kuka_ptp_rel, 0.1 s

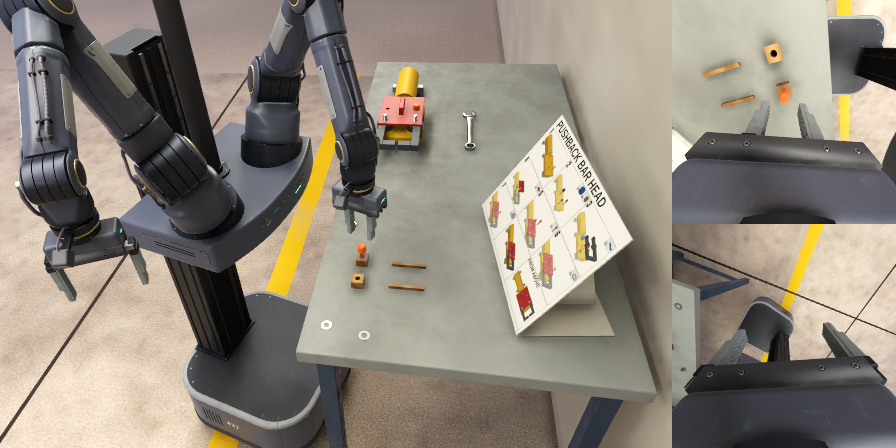R joints 26 -27 -35 126 -29 61 0, 98 -452 1074, 0 0 -100, -76 -65 0, 110. L joints -44 51 -14 108 -10 34 -53, 378 -16 923, 0 0 -100, -99 10 0, 40. Torso joints 591. Base. Camera 750 -823 1712, -36 67 -65, 90 42 -7

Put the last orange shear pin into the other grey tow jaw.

L: PTP_REL {A1 0.31, A2 1.39, A3 0.06, A4 0.05, A5 -0.08, A6 -1.45, A7 0.17}
